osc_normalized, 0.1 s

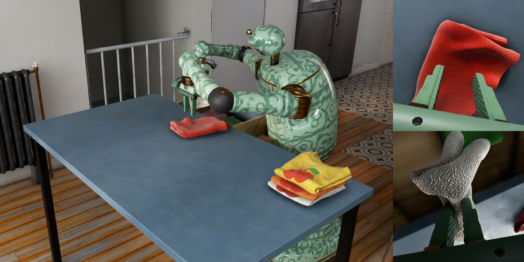R 474 -345 872, 12 42 -90, -54 79 29, 12. L 542 51 903, 1 -1 -100, 50 -87 1, 40. Base. Camera 673 1763 1553, -8 -91 -40, -100 9 0

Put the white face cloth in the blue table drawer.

[-0.004, -0.005, -0.106, 0.027, 0.017, 0.001, 0.88, 0.000, 0.000, 0.000, 0.000, 0.000, 0.000, 0.28, 0.000, 0.000, 0.000]
